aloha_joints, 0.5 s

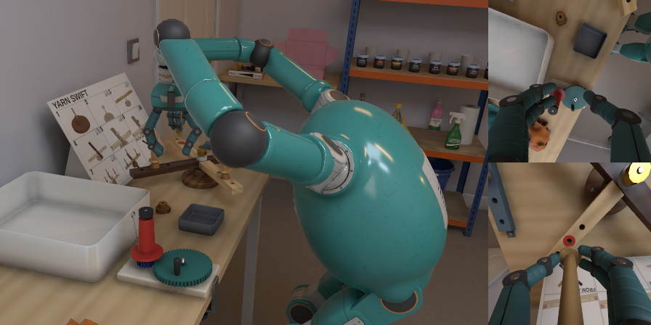R joints 138 62 -92 85 113 -92 -38, 563 -157 138, 0 0 -100, 1 100 0, 26, tips 0 -23 145, 12 20 147, -12 21 146. L joints 155 98 -89 110 -57 112 -112, 393 318 245, 0 1 -100, -95 -31 0, 40, tips 0 30 146, 12 -28 146, -12 -28 147. Torso joints 355. Base. Camera 22 1222 617, 21 -90 -38, -97 -25 6
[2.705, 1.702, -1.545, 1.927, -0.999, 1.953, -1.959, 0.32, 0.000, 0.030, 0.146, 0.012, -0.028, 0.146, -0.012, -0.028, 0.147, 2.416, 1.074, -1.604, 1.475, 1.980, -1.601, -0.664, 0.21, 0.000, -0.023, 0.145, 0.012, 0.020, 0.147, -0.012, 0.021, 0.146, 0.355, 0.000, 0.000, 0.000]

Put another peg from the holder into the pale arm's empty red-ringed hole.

[2.705, 1.702, -1.545, 1.927, -0.999, 1.953, -1.959, 0.32, 0.000, 0.030, 0.146, 0.012, -0.028, 0.146, -0.012, -0.027, 0.147, 2.384, 1.097, -1.605, 1.547, 1.959, -1.559, -0.627, 0.09, 0.000, -0.011, 0.141, 0.012, 0.011, 0.144, -0.012, 0.011, 0.143, 0.355, 0.000, 0.000, 0.000]
